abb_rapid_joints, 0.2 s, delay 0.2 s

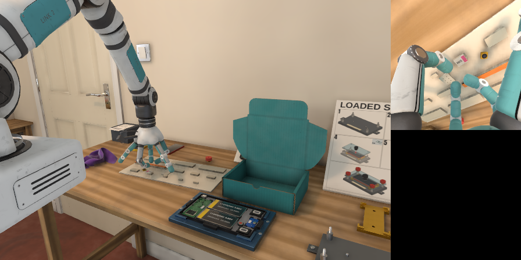R joints -3 52 91 -1 37 12, 637 26 45, 0 -1 -100, 99 -16 0, 26, tips 0 -21 133, 113 -37 129, 12 17 132, -13 17 132, -112 -36 130. Torso joints 742. Base. Camera -210 -449 442, 91 32 -27, 32 -95 -4
MoveAbsJ [-2.6,51.7,91.4,-0.6,36.9,12.2], vmax, fine, tool0;
g_MoveTo 26.3;
Set_thumb [0.0,-21.4,132.7];
Set_index [112.5,-36.6,129.2];
Set_middle [12.4,16.7,132.4];
Set_ring [-12.7,17.0,132.3];
Set_little [-112.3,-36.3,129.6];
Set_torso [742.2];
Set_base [0.0,0.0,0.0];

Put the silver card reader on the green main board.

MoveAbsJ [-2.6,52.1,91.2,-0.3,36.5,12.1], vmax, fine, tool0;
Set_thumb [0.0,-21.5,132.7];
Set_index [112.6,-36.6,129.1];
Set_middle [12.4,16.6,132.5];
Set_ring [-12.6,16.7,132.1];
Set_little [-112.7,-36.5,129.9];
Set_base [0.0,-0.1,0.0];
